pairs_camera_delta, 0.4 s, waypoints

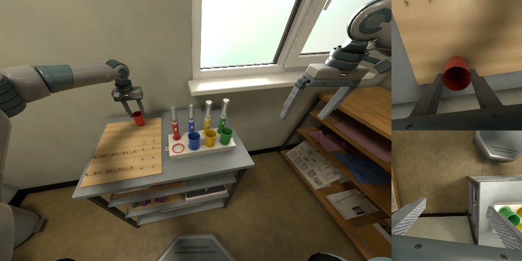R 380 -53 461, 0 72 70, -100 1 -1, 128. L -336 -92 749, -3 61 79, -98 13 -14, 55. Base. Camera 1324, 0 -71 -70

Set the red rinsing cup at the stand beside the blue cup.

R: position x=+0 y=+0 z=+0 | L: position x=+43 y=+4 z=-73 grip=-5 | base forward=+0 left=+0 turn_left=+0.0
